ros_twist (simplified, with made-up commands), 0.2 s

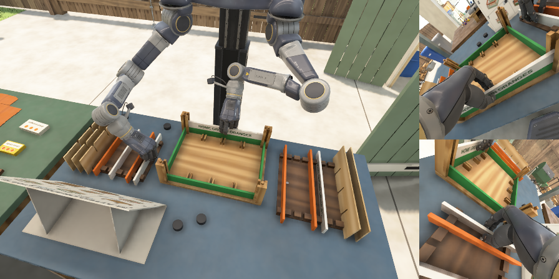R 519 -208 31, 0 -2 -100, 0 100 -2, 5, tips 15 34 125, 25 55 126, 6 55 126, -10 41 66, -21 39 60. L 329 58 68, 3 -1 -100, -100 -1 -3, 10, tips 14 -33 125, 23 -58 126, 6 -58 125, -10 -43 56, -22 -42 51. Base. Camera 1024 159 749, -67 -16 -73, -24 97 1

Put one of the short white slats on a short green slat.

right_twist: {linear: {x: 0.000, y: -0.003, z: 0.003}, angular: {x: 0.00, y: 0.00, z: 0.00}}
right_gripper: {position: 0.000}
right_thumb: {thumb_x: 0.010, thumb_y: 0.084, thumb_z: -0.024}
right_index: {index_x: -0.003, index_y: -0.008, index_z: -0.012}
right_middle: {middle_x: -0.004, middle_y: -0.034, middle_z: -0.014}
right_ring: {ring_x: 0.000, ring_y: 0.000, ring_z: -0.016}
right_little: {little_x: 0.001, little_y: -0.001, little_z: -0.012}
left_twist: {linear: {x: 0.000, y: 0.000, z: 0.000}, angular: {x: 0.00, y: 0.00, z: 0.00}}
left_gripper: {position: 0.018}
left_thumb: {thumb_x: 0.005, thumb_y: 0.004, thumb_z: 0.000}
left_index: {index_x: 0.000, index_y: -0.014, index_z: 0.000}
left_middle: {middle_x: 0.000, middle_y: -0.009, middle_z: 0.000}
left_ring: {ring_x: 0.001, ring_y: 0.006, ring_z: 0.020}
left_little: {little_x: -0.003, little_y: 0.003, little_z: 0.014}
cmd_vel: {linear: {x: 0.000, y: 0.000}, angular: {z: 0.00}}
